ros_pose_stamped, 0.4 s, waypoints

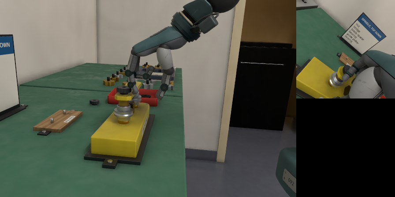R 429 -157 124, 8 -4 -100, 90 -42 9, 25, tips 15 16 124, 16 69 125, 6 44 74. Camera 522 344 245, -19 -95 -26, -98 18 4
pose: {position: {x: 0.4291, y: -0.1569, z: 0.1242}, orientation: {x: 0.843, y: 0.536, z: 0.023, w: 0.037}}
gripper: {position: 0.0251}
thumb: {thumb_x: 0.0149, thumb_y: 0.0165, thumb_z: 0.1242}
index: {index_x: 0.0160, index_y: 0.0694, index_z: 0.1246}
middle: {middle_x: 0.0063, middle_y: 0.0438, middle_z: 0.0741}

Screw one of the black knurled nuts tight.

pose: {position: {x: 0.4470, y: -0.1485, z: 0.1230}, orientation: {x: 0.834, y: 0.550, z: 0.024, w: 0.036}}
gripper: {position: 0.0303}
thumb: {thumb_x: 0.0149, thumb_y: 0.0164, thumb_z: 0.1241}
index: {index_x: 0.0147, index_y: 0.0812, index_z: 0.1257}
middle: {middle_x: 0.0062, middle_y: 0.0437, middle_z: 0.0740}
